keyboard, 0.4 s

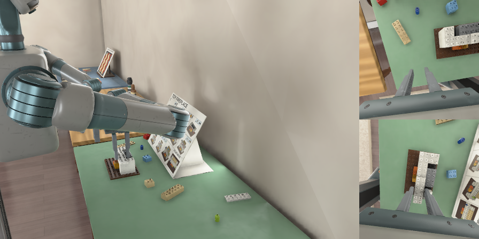R -252 592 1191, 0 100 0, 94 0 35, 38. L -409 587 1374, 0 100 0, 36 0 -93, 37. Base. Camera 675, 0 34 94, 100 0 0

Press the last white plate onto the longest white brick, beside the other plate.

R> a1 r4
